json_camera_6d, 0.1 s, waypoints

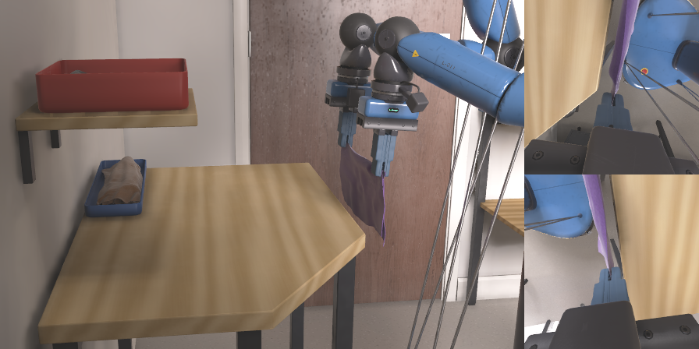R 174 -71 1373, -8 96 25, -99 -4 -17, 2. L 208 -11 1156, -8 97 25, 99 4 16, 3. Base. Camera 402, 0 -96 -27
{"right": {"position": [0.174, -0.071, 1.373], "rotation": [0.150, 0.261, -0.954, -0.985, -0.043, -0.167], "gripper": 0.002}, "left": {"position": [0.208, -0.011, 1.156], "rotation": [-0.143, -0.258, 0.955, 0.986, 0.045, 0.160], "gripper": 0.003}, "base": [0.000, 0.000, 0.000]}

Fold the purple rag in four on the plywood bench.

{"right": {"position": [0.178, -0.050, 1.380], "rotation": [0.150, 0.262, -0.953, -0.988, 0.008, -0.153], "gripper": 0.000}, "left": {"position": [0.212, 0.009, 1.163], "rotation": [-0.143, -0.261, 0.955, 0.989, 0.002, 0.149], "gripper": 0.000}, "base": [0.000, 0.000, 0.000]}
